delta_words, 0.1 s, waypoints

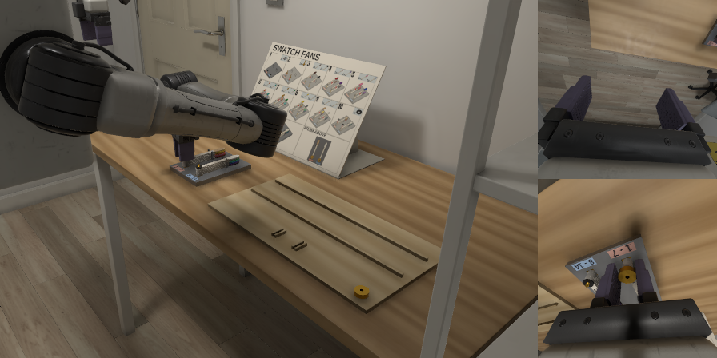R -214 488 1144, 0 100 0, -47 0 88, 24. L -461 234 1339, 0 100 0, 63 0 -78, 94. Base. Camera 538, 0 44 90, 100 0 0

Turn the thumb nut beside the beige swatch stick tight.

R right 0 cw 1 close 24 L right 0 B500500500
